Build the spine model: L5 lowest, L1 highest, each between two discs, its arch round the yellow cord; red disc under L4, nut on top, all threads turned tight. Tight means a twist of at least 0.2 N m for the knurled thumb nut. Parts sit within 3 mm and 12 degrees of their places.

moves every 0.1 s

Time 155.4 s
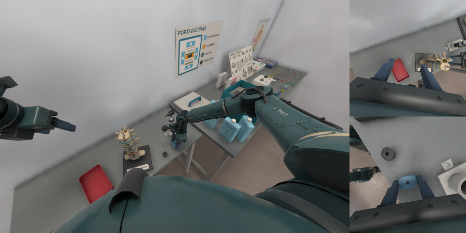C546 R505658342481598492462500592045e571561323 L412577306495591542599500511066e370531222

R488458483500520499500 L495451498e501485496
R485456479500524499500 L495447498e503481499
R484457478500525499500 L495448498
R484457478500525500500e498475503 L495449498
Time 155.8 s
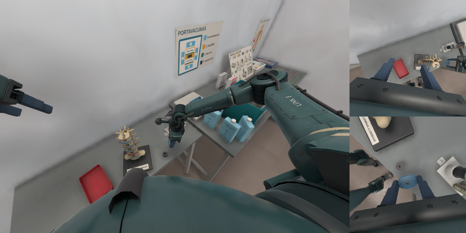C546 R498640334480598500494499600045e574550325 L410555305495591542599500511066e371524222

R484457478499525500500e494474503 L496450498
R484457477499525499500e492478503 L496458498
R484458477500524499500e488480502 L497471499
R484458477500525499500e484479502 L498486500
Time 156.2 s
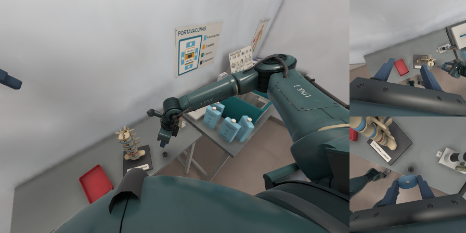C546 R492623325480598506526500596045e571539326 L408538305495591542599500511066e373518224

R483457477500525500500e480476501 L499495500
R481458479500526500500e477478501 L500500500
R478460480499527499500e471479500
R471464484499529499500e461480498
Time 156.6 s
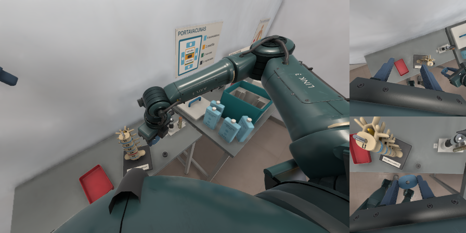C546 R483605315484598513561500579045e560530326 L408536305495591542599500511066e373518225

R463471489500530500500e453483495
R456479496500530500500e448488492
R454488502500528500500
R462496504500522500500
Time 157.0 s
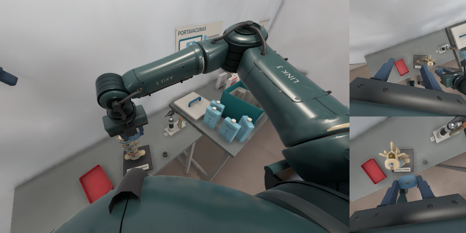C546 R464592313492598519591499541045e539524323 L408536305495591542599500511066e373518225

R472499504500515500500
R485500503500508501500
hold
hold
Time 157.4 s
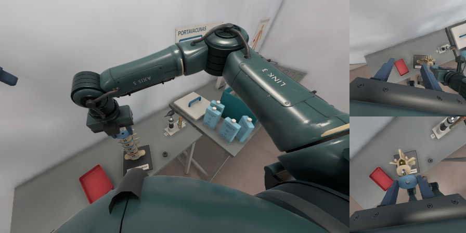C546 R456592314495598520596500527045e531525321 L408536305495591542599500511066e373518225

hold
R496501506
R491502511
R490503512
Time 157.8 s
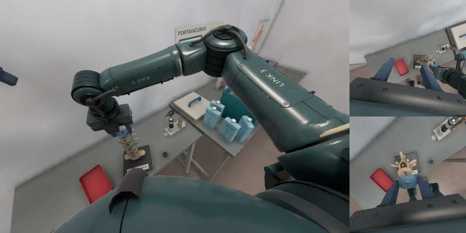C546 R454593316494598520596500527045e529526320 L408536305495591542599500511066e373518225

R492502510500500500500
R496503506
R499504502
R500505500
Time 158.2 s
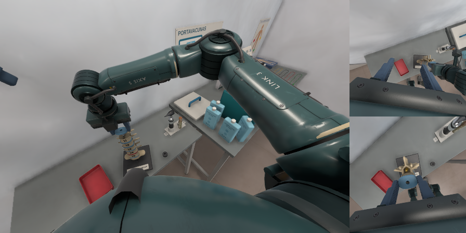C546 R452594319494598520596500527045e528527320 L408536305495591542599500511066e373518225

R500505500
R500505500
R500505500
hold
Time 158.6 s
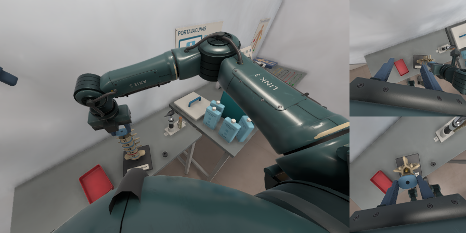C546 R452596319494598520596500527045e528528320 L408536305495591542599500511066e373518225

R500501500
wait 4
R500500499
hold
hold
hold
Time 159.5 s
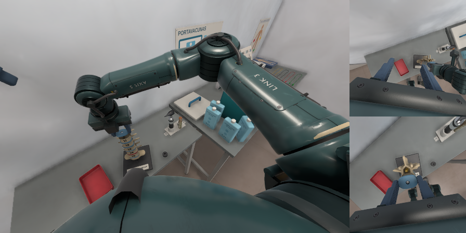C546 R452597319494598520596500527045e528528320 L408536305495591542599500511066e373518225

R500506500
R500512500
R500512500
R500509500
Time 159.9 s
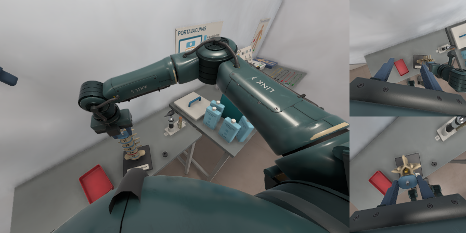C546 R452601319494598520596500527045e527530320 L408536305495591542599500511066e373518225

R500505500
hold
hold
R500502500499500499520
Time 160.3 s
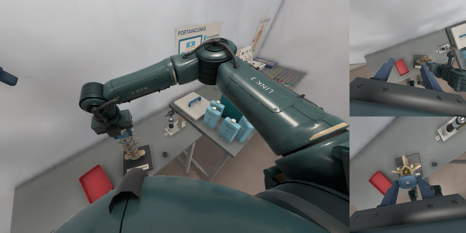C546 R452601319494598520596500527046e527531320 L408536305495591542599500511066e373518225

hold
hold
hold
hold
hold
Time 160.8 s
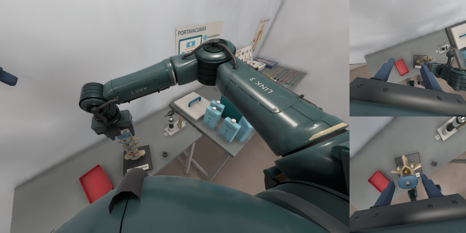C546 R452602319495598520596500527065e527531320 L408536305495591542599500511066e373518225

R504496488
R510493475
R522501473500494500500
R533513477498488499500
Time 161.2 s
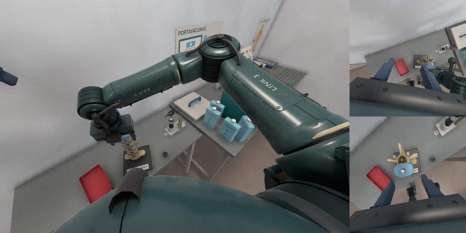C546 R457601311494598519595500531065e530529321 L408536305495591542599500511066e373518225

R541523486496484499500
R542530494496482499500
R540535500496480498500
R536538504496479497500e530516506
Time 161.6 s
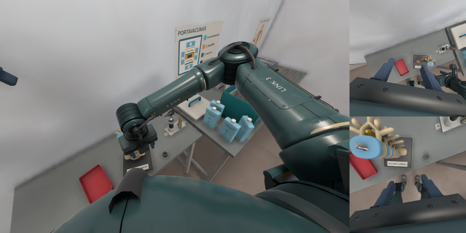C546 R475613306492599512584500555065e545535326 L408536305495591542599500511066e373518225

R530541512496479497500e526517504
R523543518496479497500e518520503
R516544524497480497500e511520501
R510544527498481497500
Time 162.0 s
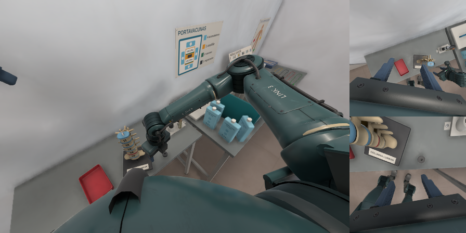C546 R486631314495600504562500578065e553542327 L408535305495591542599500511066e373517225

R507543529498481497500
R507542528498481497500
R507536523498485497500
R504526517499489498500
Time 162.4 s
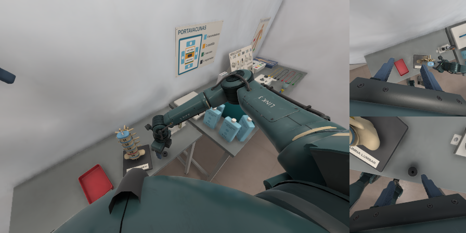C546 R490649325500600500540500592065e552553326 L408535305495591542599500511066e373517225

R502513509500494499500
hold
hold
hold
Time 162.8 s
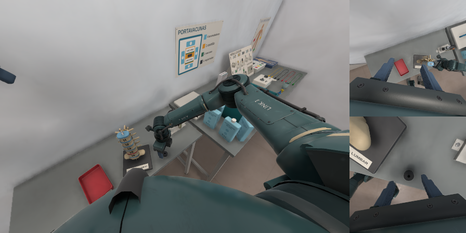C546 R490652328501600500535500594065e551555326 L408535305495591542599500511066e373517225

R500508501500500501478
R501517502
R502521501500500500500
R501519500
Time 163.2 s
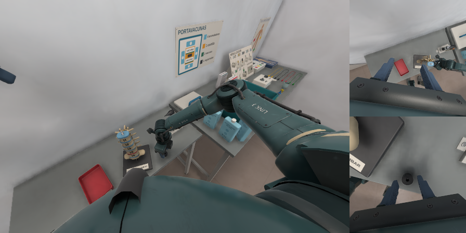C546 R491659328500600500534500594043e550559325 L408535305495591542599500511066e373517225

R499515499
R499511500
R500506500
hold
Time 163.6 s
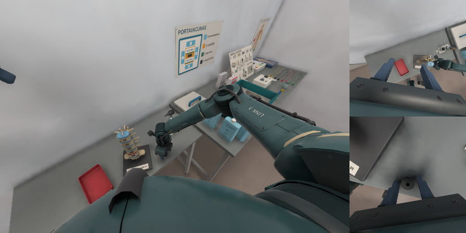C546 R491663328500600500534500594043e549562324 L408535305495591542599500511066e373517225

hold
R501500500500500500482
hold
hold
hold
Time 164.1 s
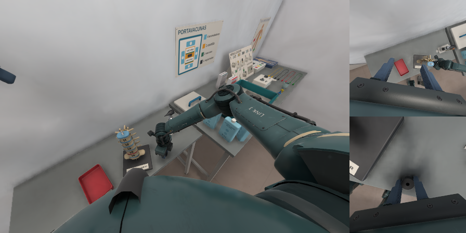C546 R491663328500600500534500594028e549562324 L408535305495591542599500511066e373517225

hold
hold
R500487500500500500495
R501472498500498500500
R504459495500490500500
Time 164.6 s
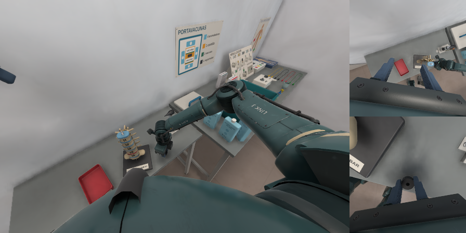C546 R491659328500600500534500594028e551558325 L408535305495591542599500511066e373517225

R506453491500483500500
R507450489500480500500e514463505
R508449488500479500500
R509449488500479500500
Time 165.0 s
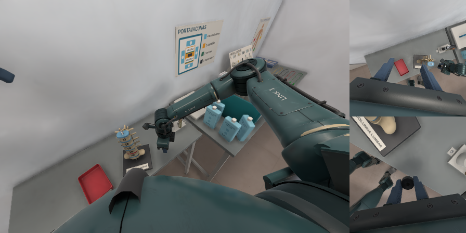C546 R493638324500600501510499599028e558542327 L408534305495591542599500511066e373517225

R508449488500480500500
R508451487499480499500
R508451488499480499500e512468495
R508450488500479500500
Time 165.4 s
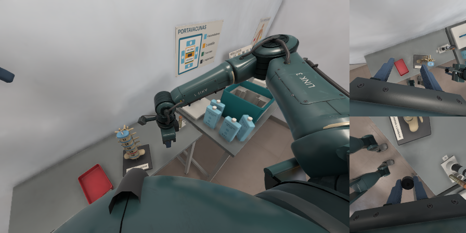C546 R497613318500600500476500597028e565528325 L408534305495591542599500511066e373517225

R505450487500478500500
R494456486500477499500
R479462486499474500500
R463476487499475500500 L499500500
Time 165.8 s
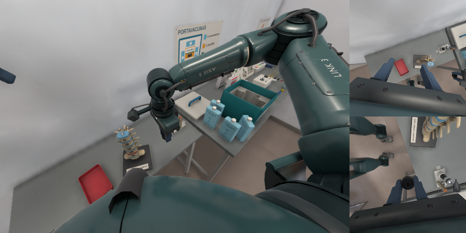C546 R494594312500600500443500582028e565519323 L408535305495591542599500511066e373517225

R453490490500477500500
R449498497500478500500
R449500506499478501500e454507497
R452500517499479501500
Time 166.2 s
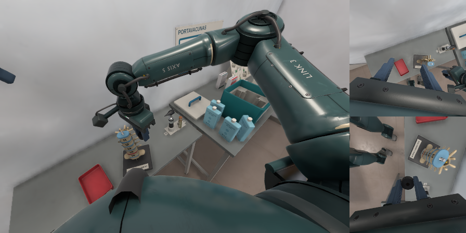C546 R475591310501600500421501561028e544520323 L408535305495591542599500511066e373517225

R456501525500480502500
R465501524500484501500
R476501518500488501500
R488500511
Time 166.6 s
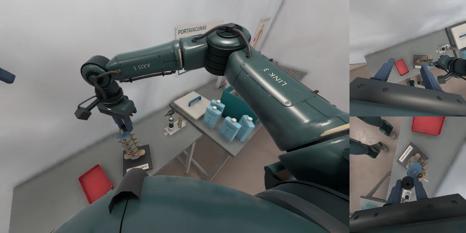C546 R457591320500600499407501536028e531525321 L408535305495591542599500511066e373517225

hold
hold
hold
R492503496
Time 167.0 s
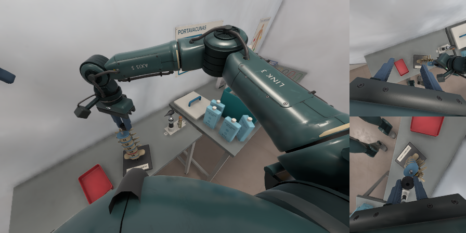C546 R456591321500600500406500535028e531525321 L408535305495591542599500511066e373517225

R486505493
R489505494
R496504498
R500505500
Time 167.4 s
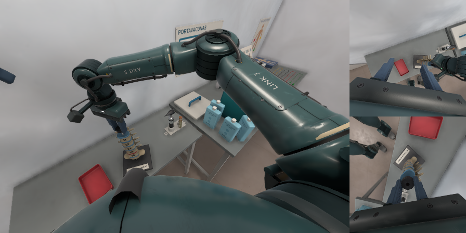C546 R452593319500600500406500535028e526527319 L408535305495591542599500511066e373517225

R501505501
R500505500
R500506500
hold
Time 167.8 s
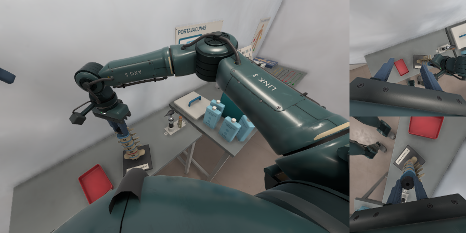C546 R452595319500600500406500535028e526528320 L408535305495591542599500511066e373517225

hold
hold
hold
R500502501
R500504501
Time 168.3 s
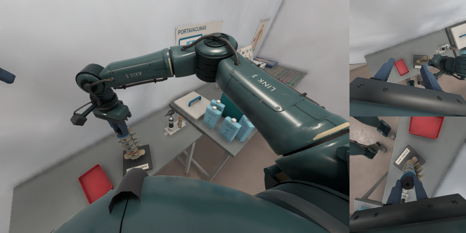C546 R452596319500600500406500535028e526528320 L408535305495591542599500511066e373517225

R500505501
R499503501501503500500
R499503501501522500500
R499503501501542499500
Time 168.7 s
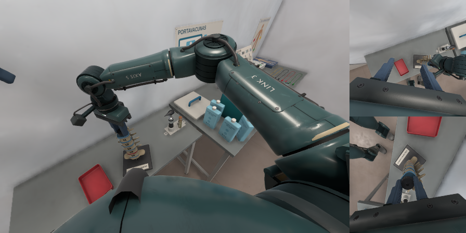C546 R452597319500600500412500547028e526529320 L408535305495591542599500511066e373517225

R500503502501552499500
R500503502501554498500
R500503501500554497500e496491496
R500503501500554497500
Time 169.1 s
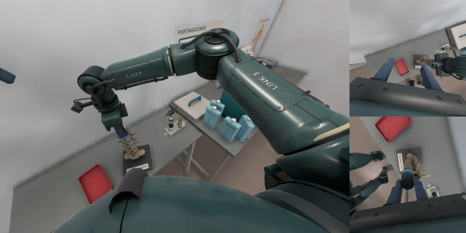C546 R452596319498600501471499596028e526526319 L408535305495591542599500511066e373517225

R500503501500554497500
R500503501499554497500
R500504501499554497500
R500504501499554498500
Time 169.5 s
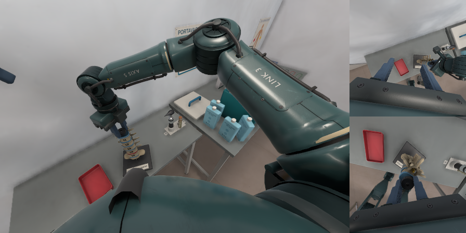C546 R452596319499600501549500587028e524522318 L408535305495591542599500511066e373517225

R500504501499554498500
R500504500499555498500
R500504500499555498500
R501504500499554497500e494491494
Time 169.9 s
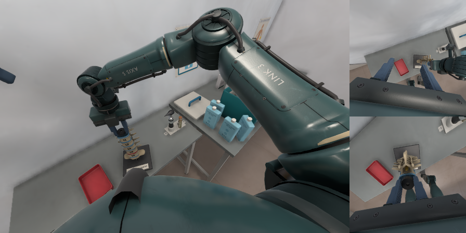C546 R452596319499600501594501534028e524518316 L408535305495591542599500511066e373517225

R501504500499554497500e493490493
R500504499499555497500e493492493
R500505499499554497500e492492492
R500505499498554497500
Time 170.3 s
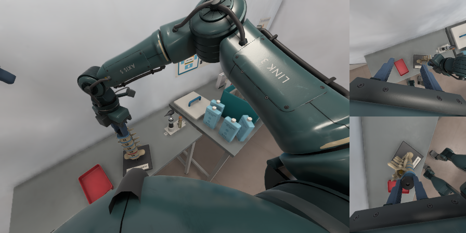C546 R452596319498600501589502455028e522513313 L408535305495591542599500511066e373517225

R500505499498554497500
R500505499498550497500
R500505499498532497500
R500505499498512497500
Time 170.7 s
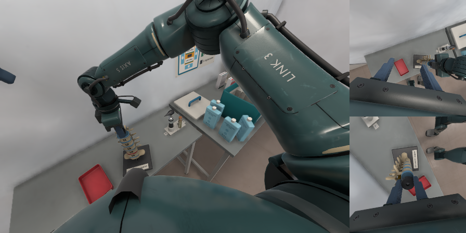C546 R452596320498600501536502407028e520509310 L408535305495591542599500511066e373517225

hold
hold
R500505499498500498512 L499501501500500500464
hold
